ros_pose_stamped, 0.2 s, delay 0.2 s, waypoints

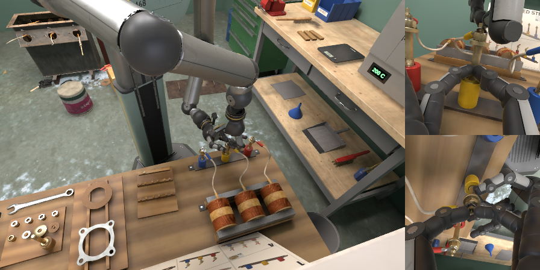R 436 44 123, -3 0 -100, -100 2 3, 4, tips 0 -13 129, 23 84 143, 0 9 131, -23 78 145. L 419 55 64, 94 -28 19, -30 -95 10, 0, tips 0 8 144, 23 -95 136, 0 -5 147, -23 -93 137. Base. Camera 728 -372 762, -46 44 -77, 67 74 3
right_pose: {position: {x: 0.4356, y: 0.0444, z: 0.1230}, orientation: {x: 0.700, y: -0.714, z: -0.013, w: 0.011}}
right_gripper: {position: 0.0038}
right_thumb: {thumb_x: 0.0000, thumb_y: -0.0125, thumb_z: 0.1290}
right_index: {index_x: 0.0230, index_y: 0.0843, index_z: 0.1429}
right_middle: {middle_x: 0.0000, middle_y: 0.0090, middle_z: 0.1308}
right_ring: {ring_x: -0.0230, ring_y: 0.0777, ring_z: 0.1450}
left_pose: {position: {x: 0.4192, y: 0.0551, z: 0.0636}, orientation: {x: 0.633, y: -0.060, z: 0.757, w: 0.150}}
left_gripper: {position: 0.0000}
left_thumb: {thumb_x: 0.0000, thumb_y: 0.0083, thumb_z: 0.1439}
left_index: {index_x: 0.0230, index_y: -0.0948, index_z: 0.1359}
left_middle: {middle_x: 0.0000, middle_y: -0.0049, middle_z: 0.1471}
left_ring: {ring_x: -0.0230, ring_y: -0.0927, ring_z: 0.1367}
base: {forward: 0.0000, left: 0.0000, turn_left: 0.000}

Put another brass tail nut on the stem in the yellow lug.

right_pose: {position: {x: 0.4361, y: 0.0455, z: 0.1212}, orientation: {x: 0.293, y: -0.956, z: -0.004, w: 0.019}}
right_gripper: {position: 0.0000}
right_thumb: {thumb_x: 0.0000, thumb_y: -0.0039, thumb_z: 0.1238}
right_index: {index_x: 0.0230, index_y: 0.0889, index_z: 0.1398}
right_middle: {middle_x: 0.0000, middle_y: -0.0052, middle_z: 0.1218}
right_ring: {ring_x: -0.0230, ring_y: 0.0777, ring_z: 0.1449}
left_pose: {position: {x: 0.4259, y: 0.0527, z: 0.0643}, orientation: {x: 0.635, y: -0.059, z: 0.756, w: 0.149}}
left_gripper: {position: 0.0003}
left_thumb: {thumb_x: 0.0000, thumb_y: 0.0036, thumb_z: 0.1426}
left_index: {index_x: 0.0230, index_y: -0.0969, index_z: 0.1346}
left_middle: {middle_x: 0.0000, middle_y: 0.0070, middle_z: 0.1426}
left_ring: {ring_x: -0.0230, ring_y: -0.0921, ring_z: 0.1375}
base: {forward: 0.0001, left: 0.0000, turn_left: 0.000}
